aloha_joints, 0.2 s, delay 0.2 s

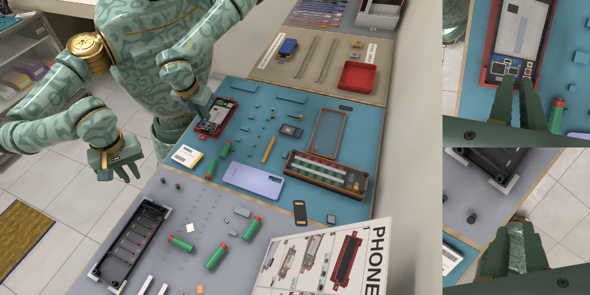R joints 89 62 -59 113 142 -138 -67, 483 -315 71, 0 1 -100, -20 -98 -1, 17. L joints 135 -8 -111 92 152 -100 58, 415 -44 69, -1 27 -96, 87 47 12, 10. Torso joints 199. Base. Camera 941 -293 610, -56 31 -77, 57 81 -9
[2.356, -0.141, -1.931, 1.602, 2.660, -1.740, 1.007, 0.09, 1.546, 1.074, -1.026, 1.964, 2.483, -2.409, -1.170, 0.15, 0.199, 0.000, 0.000, 0.000]

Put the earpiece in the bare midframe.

[2.379, -0.138, -1.920, 1.594, 2.693, -1.764, 1.007, 0.09, 1.546, 1.074, -1.026, 1.964, 2.483, -2.409, -1.170, 0.15, 0.199, 0.000, 0.000, 0.000]
